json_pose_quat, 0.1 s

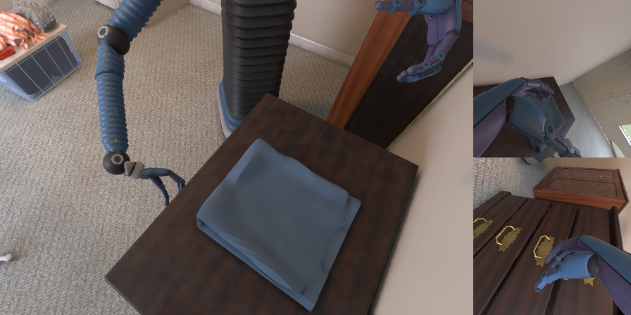R 854 -494 129, 72 33 -61, -42 91 0, 40, tips 14 14 144, 24 69 142, 5 69 142, -10 67 137. L 876 45 736, 16 -98 -13, -89 -20 41, 116, tips 15 27 139, 23 -111 142, 6 -111 142, -11 -112 137. Camera 1244 -323 1007, -51 10 -85, 18 98 1
{"right": {"position": [0.854, -0.494, 0.129], "rotation": [0.430, -0.192, 0.877, 0.093], "gripper": 0.040, "thumb": [0.014, 0.014, 0.144], "index": [0.024, 0.069, 0.142], "middle": [0.005, 0.069, 0.142], "ring": [-0.010, 0.067, 0.137]}, "left": {"position": [0.876, 0.045, 0.736], "rotation": [0.523, 0.661, -0.355, 0.404], "gripper": 0.116, "thumb": [0.015, 0.027, 0.139], "index": [0.023, -0.111, 0.142], "middle": [0.006, -0.111, 0.142], "ring": [-0.011, -0.112, 0.137]}}

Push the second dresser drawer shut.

{"right": {"position": [0.838, -0.517, 0.132], "rotation": [0.430, -0.194, 0.876, 0.096], "gripper": 0.041, "thumb": [0.015, 0.013, 0.144], "index": [0.023, 0.069, 0.142], "middle": [0.006, 0.069, 0.142], "ring": [-0.011, 0.070, 0.137]}, "left": {"position": [0.876, 0.046, 0.736]}}
